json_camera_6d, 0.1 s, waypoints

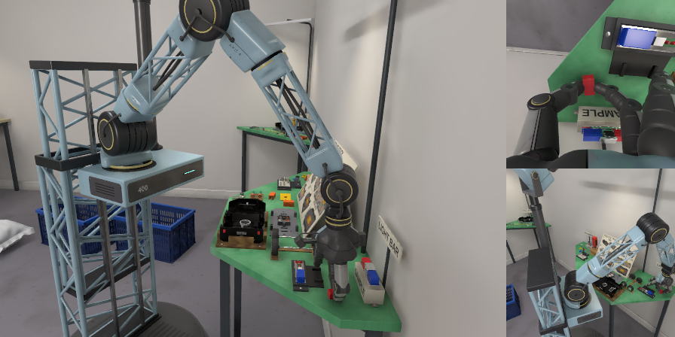R 207 298 857, 5 95 31, 2 -31 95, 14, tips 0 -23 175, 30 111 168, 0 15 178, -30 114 165. Camera 545, 2 -96 -28
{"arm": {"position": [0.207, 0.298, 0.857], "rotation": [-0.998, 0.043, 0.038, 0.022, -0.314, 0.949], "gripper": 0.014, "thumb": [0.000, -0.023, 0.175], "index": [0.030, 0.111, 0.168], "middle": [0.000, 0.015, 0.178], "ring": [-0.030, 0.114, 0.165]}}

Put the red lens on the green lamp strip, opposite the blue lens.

{"arm": {"position": [0.208, 0.273, 0.848], "rotation": [-0.999, 0.040, 0.030, 0.016, -0.314, 0.949], "gripper": 0.000, "thumb": [0.000, -0.004, 0.168], "index": [0.030, 0.105, 0.172], "middle": [0.000, -0.012, 0.164], "ring": [-0.030, 0.099, 0.175]}}
